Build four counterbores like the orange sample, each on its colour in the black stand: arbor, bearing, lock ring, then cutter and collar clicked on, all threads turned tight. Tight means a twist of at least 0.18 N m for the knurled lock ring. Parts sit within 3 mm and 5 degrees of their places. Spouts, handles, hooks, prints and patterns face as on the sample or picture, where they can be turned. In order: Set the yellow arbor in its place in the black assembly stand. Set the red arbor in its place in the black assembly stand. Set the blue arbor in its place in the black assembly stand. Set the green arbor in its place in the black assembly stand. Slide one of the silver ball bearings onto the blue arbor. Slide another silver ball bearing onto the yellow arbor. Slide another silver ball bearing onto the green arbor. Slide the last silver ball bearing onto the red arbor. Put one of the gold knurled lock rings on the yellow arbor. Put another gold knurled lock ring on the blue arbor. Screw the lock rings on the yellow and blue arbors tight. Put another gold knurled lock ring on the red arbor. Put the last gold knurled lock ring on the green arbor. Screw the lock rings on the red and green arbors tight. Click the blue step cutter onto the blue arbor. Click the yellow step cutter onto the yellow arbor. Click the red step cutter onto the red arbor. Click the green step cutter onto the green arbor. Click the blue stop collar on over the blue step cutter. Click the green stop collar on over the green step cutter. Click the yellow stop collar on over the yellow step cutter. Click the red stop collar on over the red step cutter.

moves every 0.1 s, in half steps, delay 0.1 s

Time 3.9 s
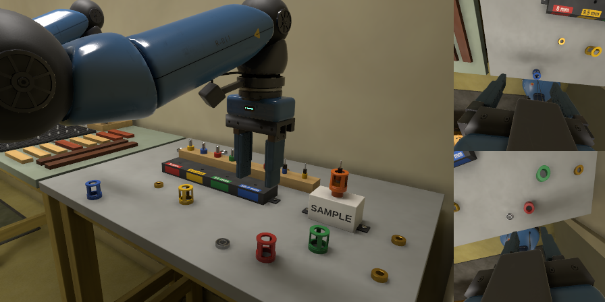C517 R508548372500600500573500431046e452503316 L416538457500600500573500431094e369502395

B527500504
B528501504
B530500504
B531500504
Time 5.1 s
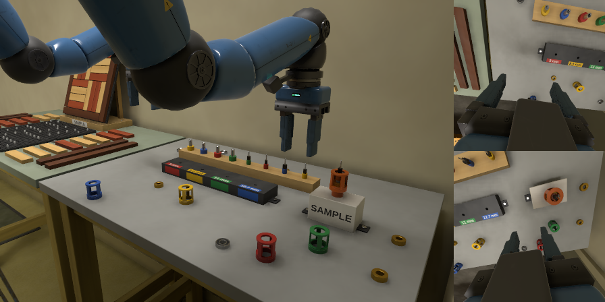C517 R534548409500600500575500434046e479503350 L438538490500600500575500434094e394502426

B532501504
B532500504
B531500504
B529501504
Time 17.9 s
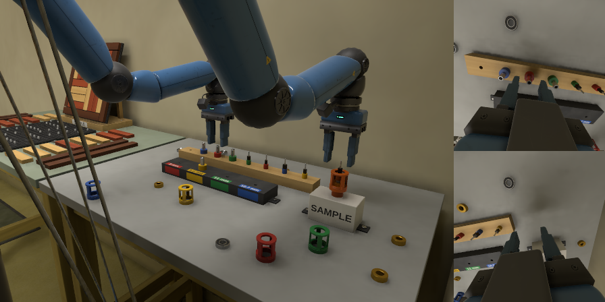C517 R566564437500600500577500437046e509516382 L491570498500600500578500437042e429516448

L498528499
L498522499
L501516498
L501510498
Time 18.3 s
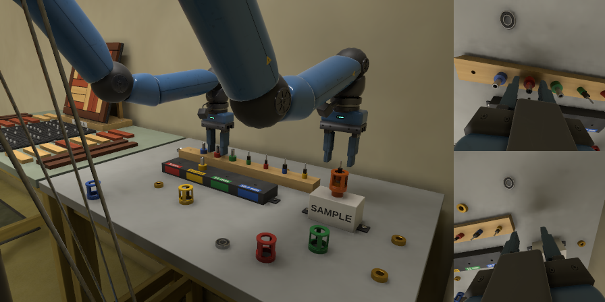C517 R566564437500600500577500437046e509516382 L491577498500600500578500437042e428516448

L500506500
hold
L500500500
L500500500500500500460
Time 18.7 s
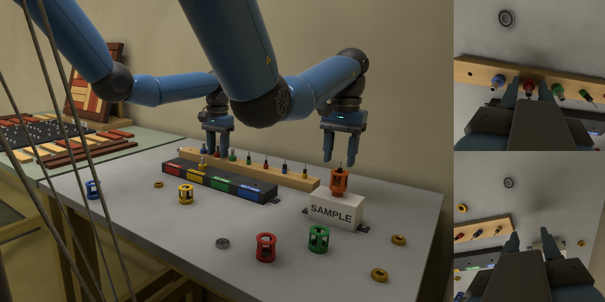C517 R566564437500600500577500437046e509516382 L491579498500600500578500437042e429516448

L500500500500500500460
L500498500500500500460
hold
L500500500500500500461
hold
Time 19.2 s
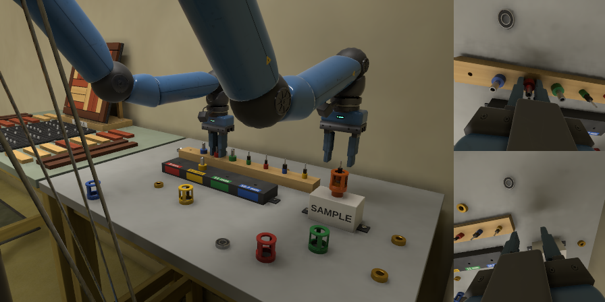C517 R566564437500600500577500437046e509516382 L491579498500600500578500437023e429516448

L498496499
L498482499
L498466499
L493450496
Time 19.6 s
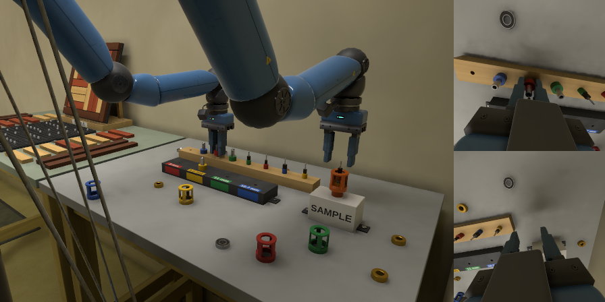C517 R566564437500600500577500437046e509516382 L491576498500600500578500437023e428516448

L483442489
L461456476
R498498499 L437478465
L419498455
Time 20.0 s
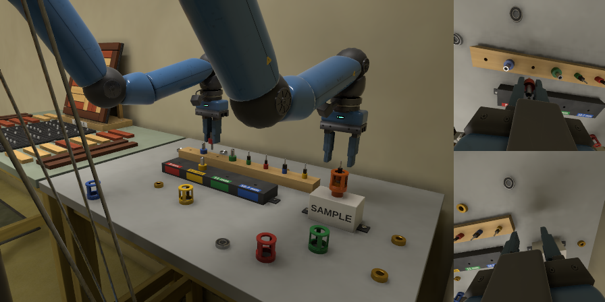C517 R566564437500600500577500437046e509516382 L485566494500600500578500437023e425519445

L414510452
L422514454
L434516462
L457522477
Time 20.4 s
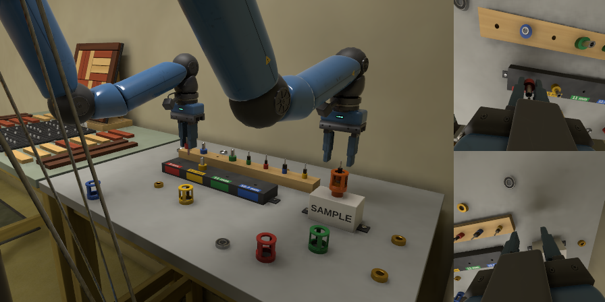C517 R565564437500600500578500437046e509516382 L467568484501600500578500437023e410526434

L479524487
L493514496
hold
hold
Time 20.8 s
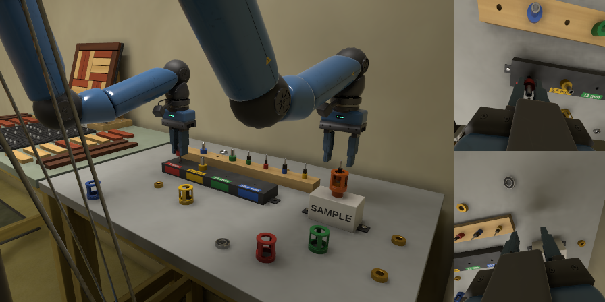C517 R566564437500600500577500437046e509516382 L463572482500600500578500437023e404528429

hold
hold
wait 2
R499500498
hold
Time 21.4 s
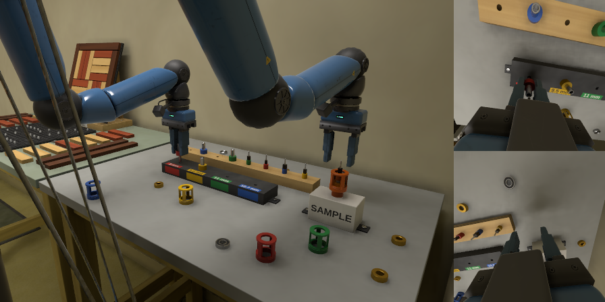C517 R566564437500600500578500437046e509516382 L463572482500600500578500437023e404528429

hold
R500498500
hold
L500500500
L500504500
L500506500
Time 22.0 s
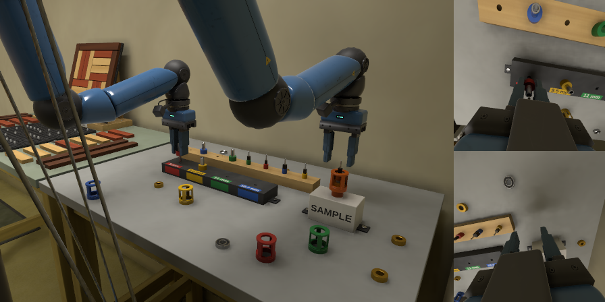C517 R565564437500600500577500437046e508516382 L463572482500600500578500437023e404528429

L500506500
L500506500
L500506500
L500504500
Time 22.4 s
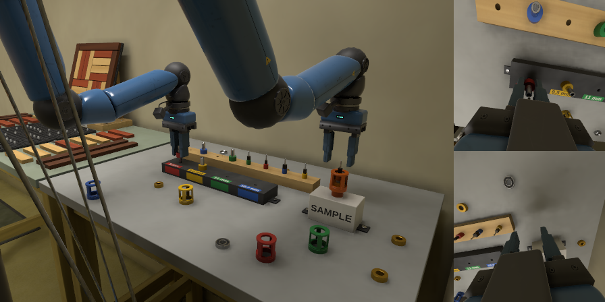C517 R565564437500600500577500437046e508516382 L463573482500600500578500437023e404528429

L500502500
hold
hold
L500510500
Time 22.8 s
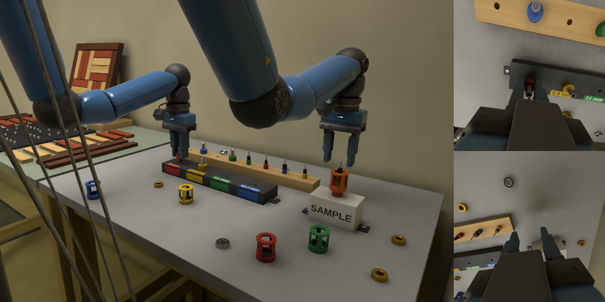C517 R565564437500600500577500437046e508516382 L463574482500600500578500437023e404528429

L500518500
L500516500
L500512500
L500508500
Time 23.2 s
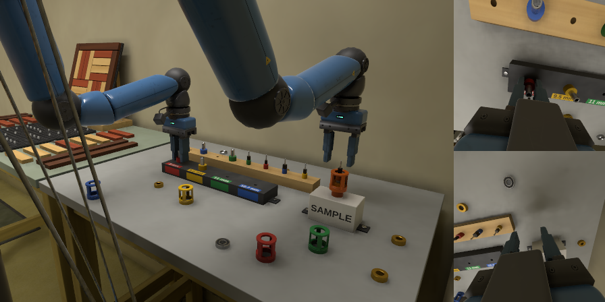C517 R565564437500600500577500437046e508516382 L463577482500600500578500437023e404528429

L500504500500500500519
L500502500
hold
hold
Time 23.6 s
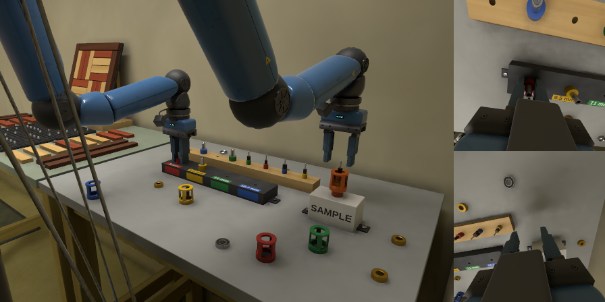C517 R565564437500600500577500437046e508516382 L463578482500600500578500437023e404528429

hold
hold
L501496498
L500482500
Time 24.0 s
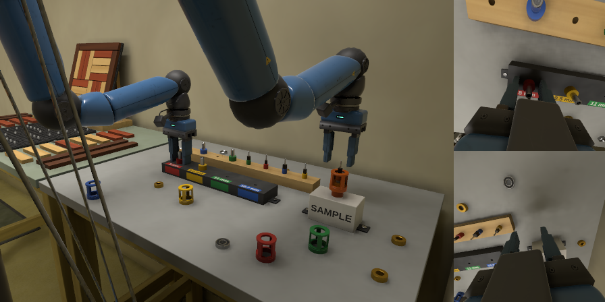C517 R566564437500600500577500437046e508516382 L463579482500600500578500437042e404528429

L503470505
L515468525
L531470549
L544472569
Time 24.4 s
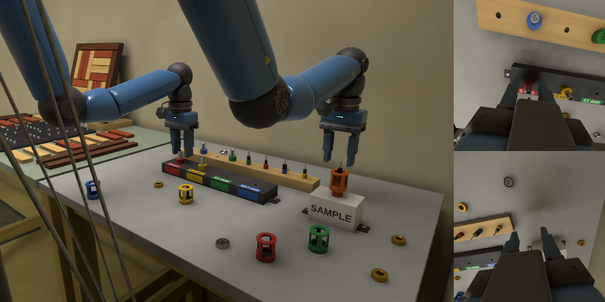C517 R565564437500600500577500437046e508516382 L465573486500600500578500437042e406528431

L551476580
L550480577
L543486565
L529498544
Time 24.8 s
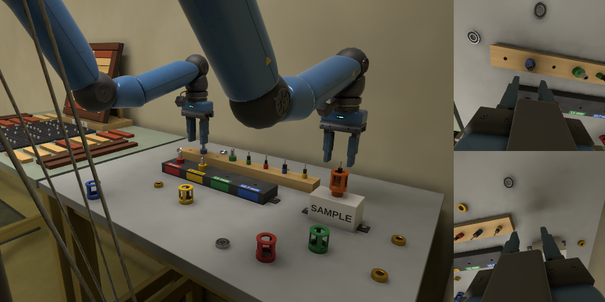C517 R566564437500600500577500437046e508516382 L476568502500600499578500437042e419521445

L514508523
L504508507
L501502502
hold
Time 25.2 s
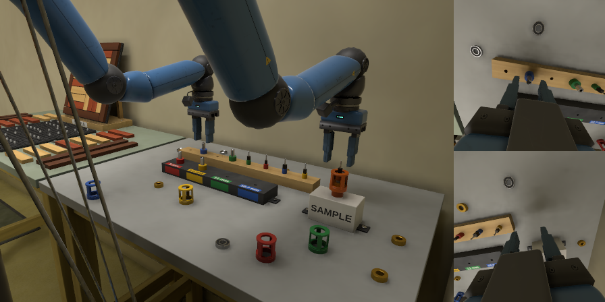C517 R565564437500600500578500437046e508516382 L479569507500600500578500437042e423517450

hold
L501516498
L501530498
L499532498
L498528499
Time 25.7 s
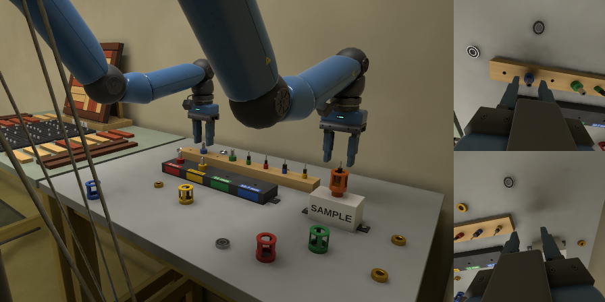C517 R566564437500600500577500437046e508516382 L479573507500600500578500437042e423517450

L500522500
L500516500
L500510500
L500506500
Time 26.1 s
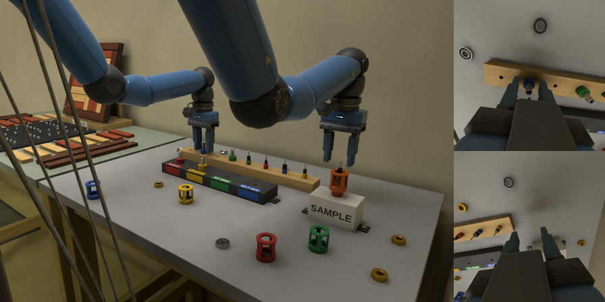C517 R565564437500600500577500437046e508516382 L479577507500600500578500437042e423517450

L500502500
hold
L500500500500500500460
L500500500500500500460
L500498500500500500460
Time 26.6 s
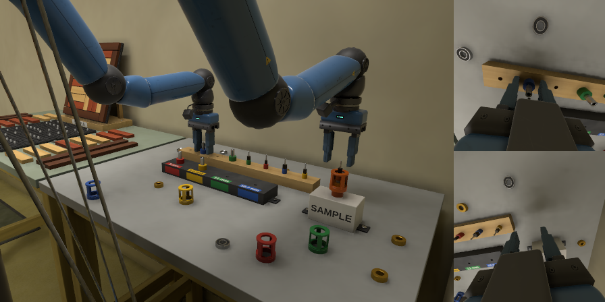C517 R565564437500600500577500437046e508516382 L479579507500600500578500437042e423517450

hold
L498500499500500500467
hold
L500498500
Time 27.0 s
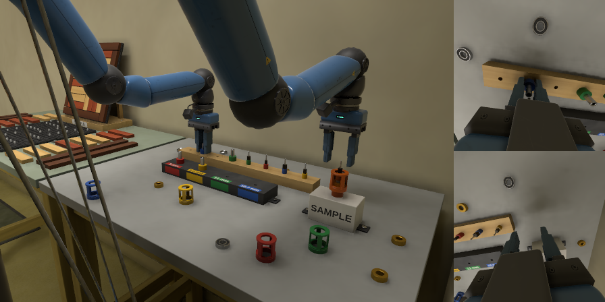C517 R565564437500600500577500437046e508516382 L479579507500600500578500437023e423517450

L501482498
L501464498
L504448493
L510440482
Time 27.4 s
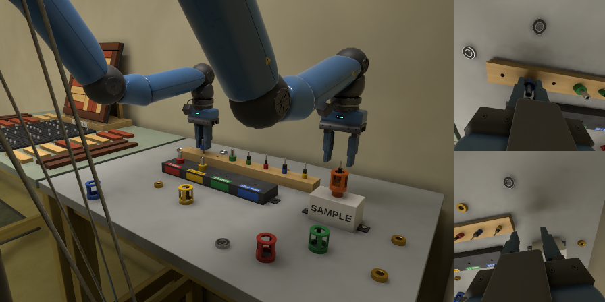C517 R566564437500600500577500437046e508516382 L479575507500600500578500437023e423517450

L521448458
L534466433
L543484417
L548494410
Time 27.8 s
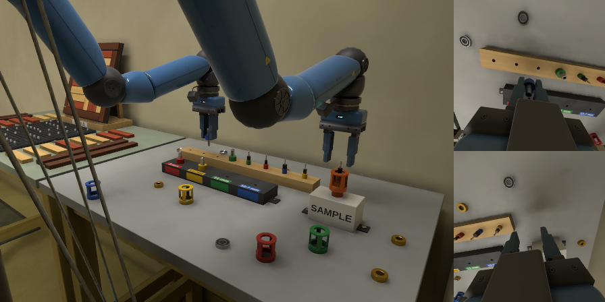C517 R565564437500600500577500437046e508516382 L485564496500600500578500437023e424518446

L548498408
L548498408
L548498408
L548498408
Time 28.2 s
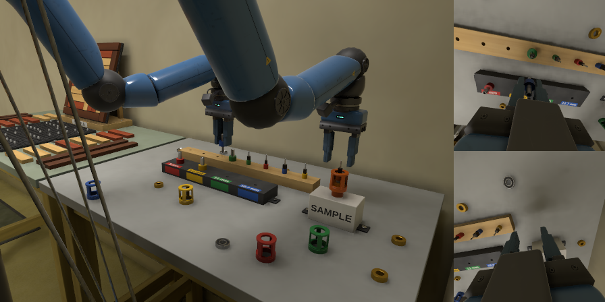C517 R566564437500600500577500437046e508516382 L495564478500600500578500437023e427520438

L549498406
L548498408
L548500408
L545504411
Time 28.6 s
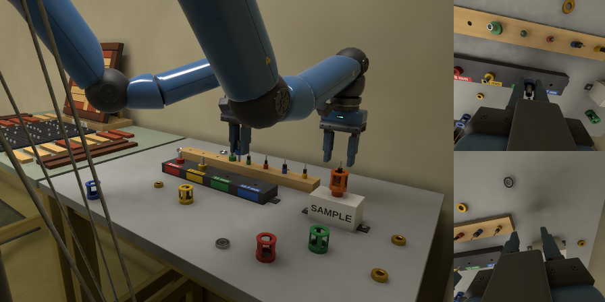C517 R565564437500600500577500437046e508516382 L506563457500600500578500437023e432519431

L538518428
L529532446
L515536471
L505530491
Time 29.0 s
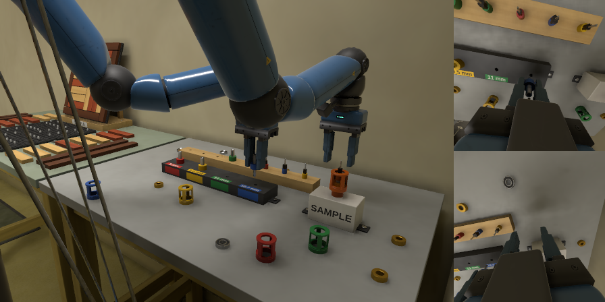C517 R566564437500600500577500437046e508516382 L515569439500600500578500437023e437517426

L501516498
hold
hold
hold
hold
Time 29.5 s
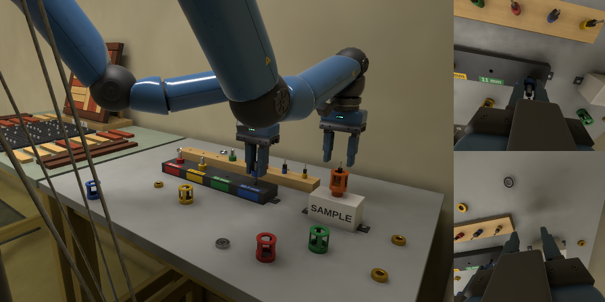C517 R565564437500600500577500437046e508516382 L515572439500600500578500437023e437517425

L500502500
L499504502
L499506502
L500508500
L500506500
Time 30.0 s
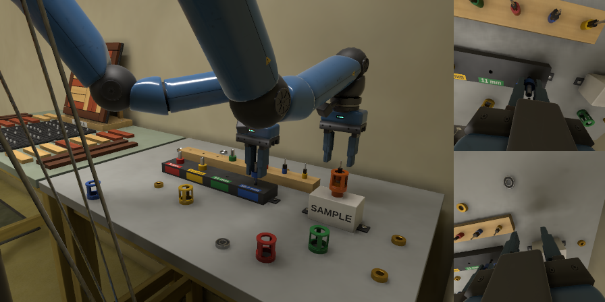C517 R566564437500600500577500437046e508516382 L515573439500600500578500437023e437517425

L498504499
L498504499
hold
hold
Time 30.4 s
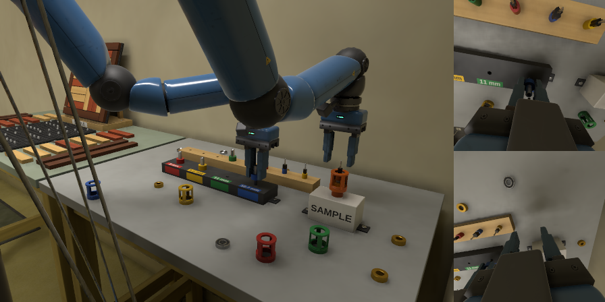C517 R566564437500600500577500437046e508516382 L515574439500600500578500437023e436517425

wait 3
L501498498
hold
hold
L498498499
